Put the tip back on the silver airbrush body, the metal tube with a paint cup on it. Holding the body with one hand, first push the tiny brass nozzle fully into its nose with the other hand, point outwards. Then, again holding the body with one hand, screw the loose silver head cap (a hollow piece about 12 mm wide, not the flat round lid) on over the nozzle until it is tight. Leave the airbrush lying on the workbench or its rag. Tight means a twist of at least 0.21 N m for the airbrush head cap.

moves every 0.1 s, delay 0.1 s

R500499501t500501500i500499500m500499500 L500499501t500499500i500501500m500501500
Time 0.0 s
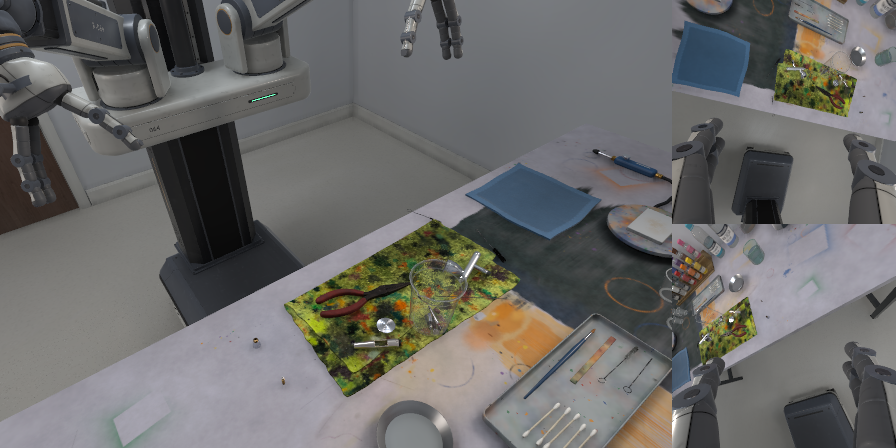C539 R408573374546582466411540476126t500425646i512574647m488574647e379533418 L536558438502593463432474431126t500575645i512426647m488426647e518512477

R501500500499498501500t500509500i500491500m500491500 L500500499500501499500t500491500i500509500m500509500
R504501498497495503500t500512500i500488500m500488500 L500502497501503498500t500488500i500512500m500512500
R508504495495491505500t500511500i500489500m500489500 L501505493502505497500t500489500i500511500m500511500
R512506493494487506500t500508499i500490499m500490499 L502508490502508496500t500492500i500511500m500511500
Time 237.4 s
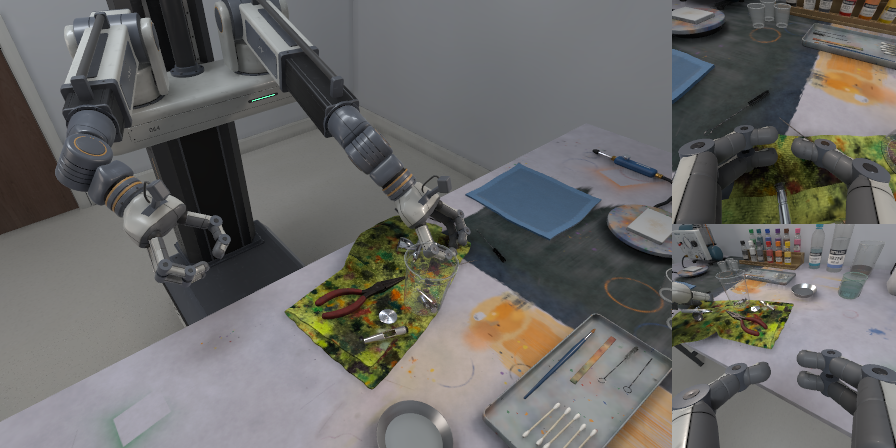C539 R446611363576553462456500410025t500478630i512520631m488520630e394576411 L547634391565564459446500416012t500516629i512486630m488486630e497589439

L506499493499502499500
L507499493499502499500
L507499493499502499500
L505499495
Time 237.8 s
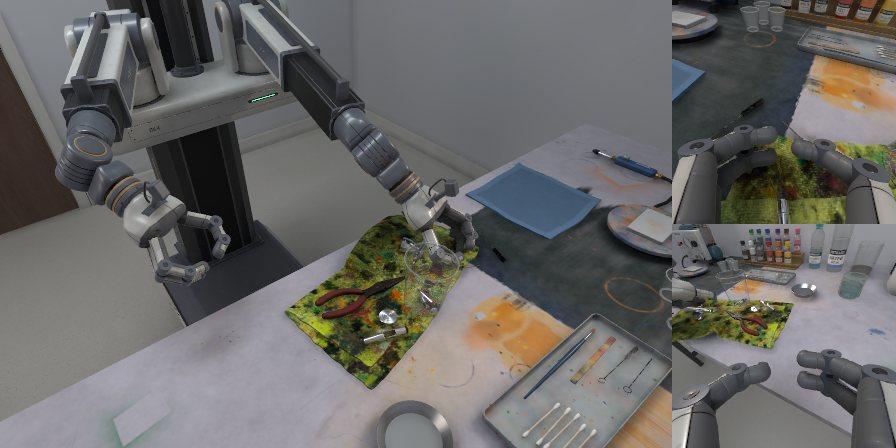C539 R446611363576553462456500410025t500478630i512520631m488520630e394576411 L550634388564563456444500417013t500516629i512486630m488486630e500590437

Lm500498502
L500499501500500500500
L499499501
L500499500
L502500498
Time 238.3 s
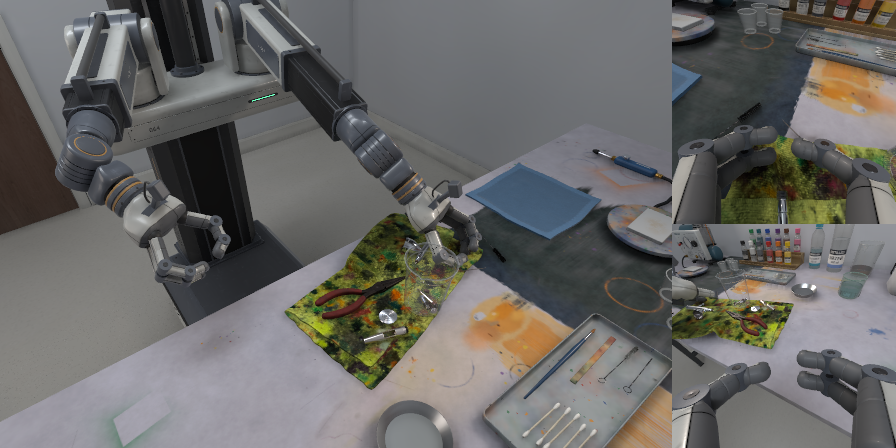C539 R446611363576553462456500410025t500478630i512520631m488520630e394576411 L551634387564563456443500418013t500516629i512486630m488485631e501590437

L504500496500501500500
L506500493499502499500
L507500491499502499500
L507500490499502499500m500499501
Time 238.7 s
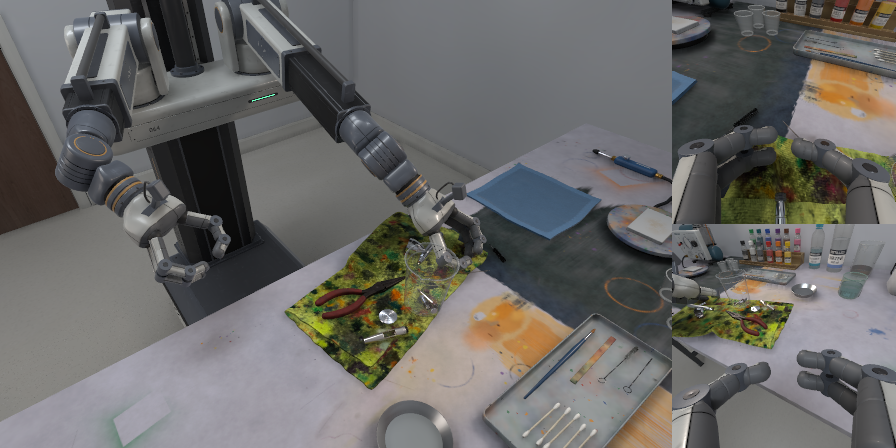C539 R446611363576553462456500410025t500478630i512520631m488520630e394576411 L552634385564562454442500419013t500516629i512486630m488485631e502590435

L507500490499503500500
L507500490499503500500
L507500491499502499500
L507500490499502499500
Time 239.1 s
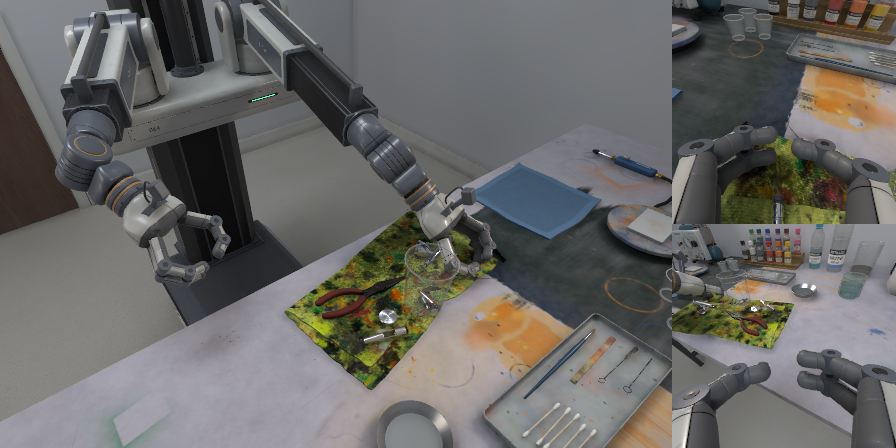C539 R446611363576553462456500410025t500478630i512520631m488520630e394576411 L555634381562562452439500421013t500516629i512486630m488485630e506591433

L507499490499502499500
L506499491499502499500
L505500493
L503500496500501500500
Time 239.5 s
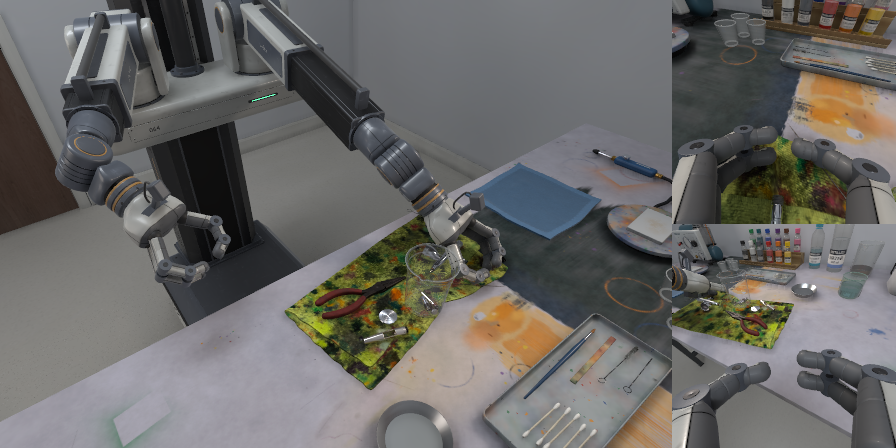C539 R446611363576553462456500410025t500478630i512520631m488520630e394576411 L558634377562560450437500422013t500516629i512486630m488485631e508591430

hold
hold
hold
L502500498499501500500
L504499495
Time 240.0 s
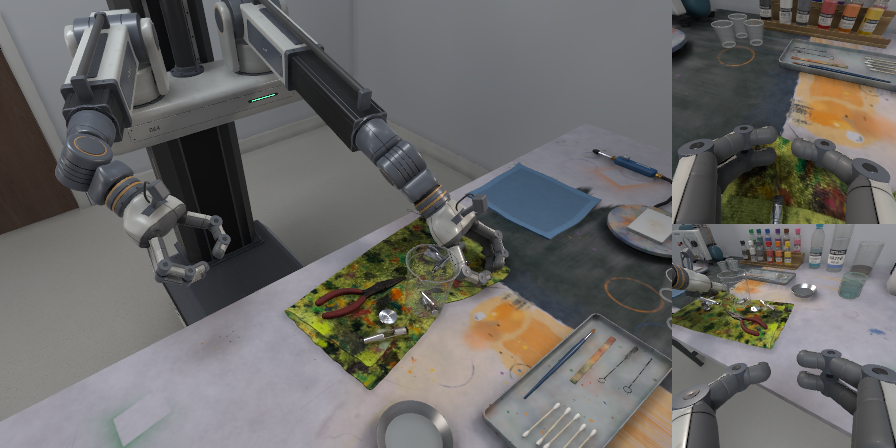C539 R446611363576553462456500410025t500478630i512520631m488520630e394576411 L558634376562561449436500423013t500516629i512486630m488485630e509591429

L506499493499502499500
L507499493
L507500494499502499500
L507499494
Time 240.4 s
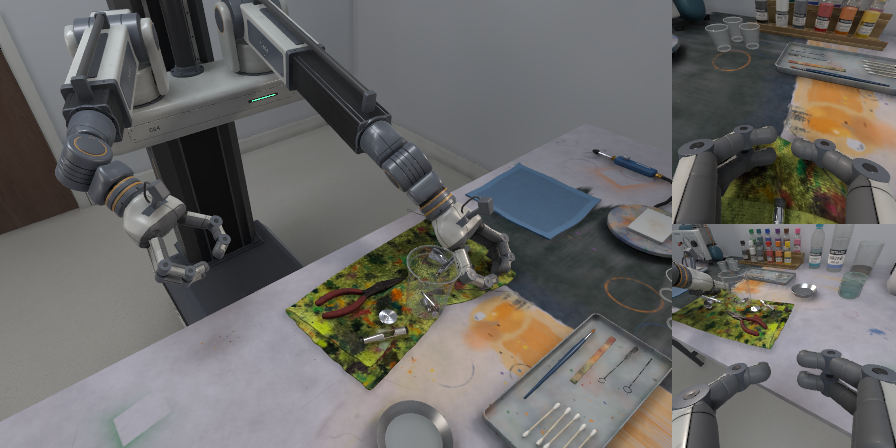C539 R446611363576553462456500410025t500478630i512520631m488520630e394576411 L561634373561560448435500424013t500516629i512486630m488485631e512592427

L506499494499502500500
L505499495m500499502
hold
hold
